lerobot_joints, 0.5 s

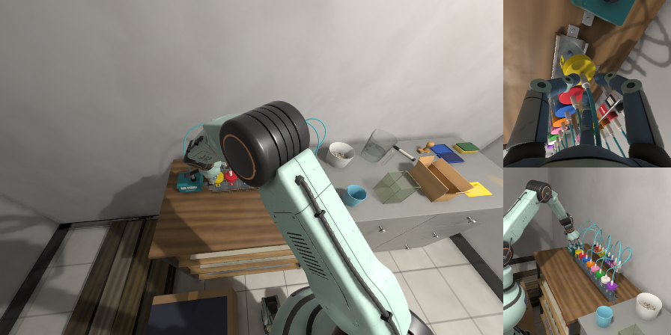R joints -36 43 89 -43 32 80, 556 313 931, 43 -7 -90, 88 -17 44, 27, tips 0 -21 146, 19 11 147, -18 11 147. Torso joints 303. Base. Head -6 50. Camera 47 202 1552, 64 -7 -77, -11 -99 0
{"j1.pos": -35.7, "j2.pos": 42.5, "j3.pos": 88.5, "j4.pos": -42.7, "j5.pos": 32.3, "j6.pos": 80.2, "grip.pos": 19, "thumb_x.pos": 0.0, "thumb_y.pos": -21.2, "thumb_z.pos": 146.2, "index_x.pos": 19.0, "index_y.pos": 11.1, "index_z.pos": 146.5, "middle_x.pos": -18.3, "middle_y.pos": 11.0, "middle_z.pos": 146.7, "t1.pos": 303.5, "forward.pos": 0.0, "left.pos": 0.0, "turn_left.pos": 0.0, "pan.pos": -6.0, "tilt.pos": 50.0}

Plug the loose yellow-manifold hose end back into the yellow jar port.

{"j1.pos": -37.8, "j2.pos": 41.3, "j3.pos": 95.1, "j4.pos": -64.2, "j5.pos": 29.9, "j6.pos": 101.0, "grip.pos": 19, "thumb_x.pos": 0.0, "thumb_y.pos": -21.8, "thumb_z.pos": 146.2, "index_x.pos": 18.7, "index_y.pos": 10.8, "index_z.pos": 146.4, "middle_x.pos": -18.6, "middle_y.pos": 11.7, "middle_z.pos": 146.4, "t1.pos": 303.5, "forward.pos": -0.1, "left.pos": -0.2, "turn_left.pos": 0.0, "pan.pos": -6.1, "tilt.pos": 49.9}
